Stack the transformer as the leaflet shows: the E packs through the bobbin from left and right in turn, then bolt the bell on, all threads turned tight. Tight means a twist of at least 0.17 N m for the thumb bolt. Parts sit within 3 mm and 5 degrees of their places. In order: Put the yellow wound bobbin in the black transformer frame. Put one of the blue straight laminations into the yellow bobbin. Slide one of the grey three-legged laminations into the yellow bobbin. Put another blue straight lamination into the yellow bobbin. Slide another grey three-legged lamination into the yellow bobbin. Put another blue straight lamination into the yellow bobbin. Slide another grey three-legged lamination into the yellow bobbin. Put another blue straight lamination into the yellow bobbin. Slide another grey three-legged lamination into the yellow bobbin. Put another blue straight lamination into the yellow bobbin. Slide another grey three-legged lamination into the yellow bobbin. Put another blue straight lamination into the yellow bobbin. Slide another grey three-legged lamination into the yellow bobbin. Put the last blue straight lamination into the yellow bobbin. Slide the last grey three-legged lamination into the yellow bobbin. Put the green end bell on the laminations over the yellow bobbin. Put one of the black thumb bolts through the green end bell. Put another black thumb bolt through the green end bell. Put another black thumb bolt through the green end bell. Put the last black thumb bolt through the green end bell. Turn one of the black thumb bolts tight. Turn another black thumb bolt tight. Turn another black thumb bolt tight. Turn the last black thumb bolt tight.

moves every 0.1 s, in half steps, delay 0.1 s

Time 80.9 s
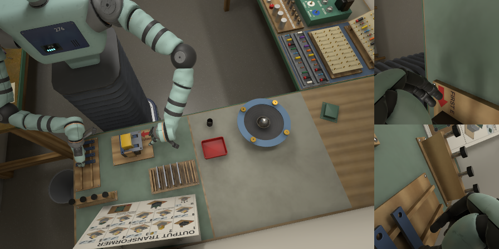C568 R362762310467594490521498402012t512522604i513556605m505537562e299708351 L444755333440573469500461408044t512489604i518432606m503432605e488666380

L486494497524496475500
L486494497522494472500
L487494499522494472500
L487496499521492473500
L486496500519490471500
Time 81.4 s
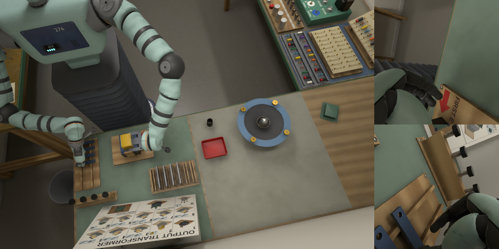C568 R362762310467594490521498402012t512522604i513556605m505537562e299708351 L442755333460590484497481402044t512489604i518432606m503432605e478663368

L487496499518490469500
L486496497517490470500
L486496497513490473500
L486496500509492480500
L484496501504496488500
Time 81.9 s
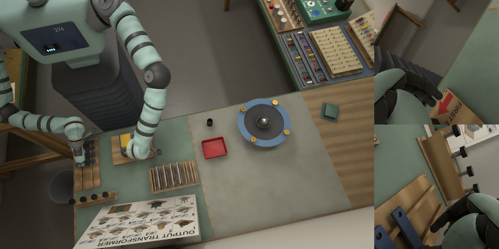C568 R362762310467594490521498402012t512522604i513556605m505537562e299708351 L439755332489599498505498400044t512489604i518432606m503432605e467663359

L477496498
L471498495502500499500
R499498503 L471498495
L473498498
L480496498
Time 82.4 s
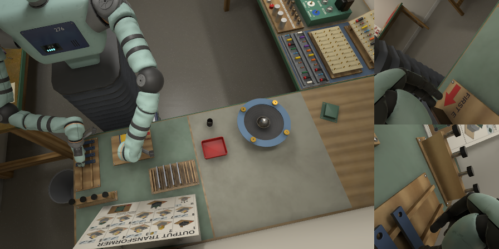C568 R362762310467594490521498402012t512522604i513556605m505537562e299708351 L432755331493600500506500400044t512489604i518432606m503432605e461664356

L488496500
hold
hold
L499498503
hold
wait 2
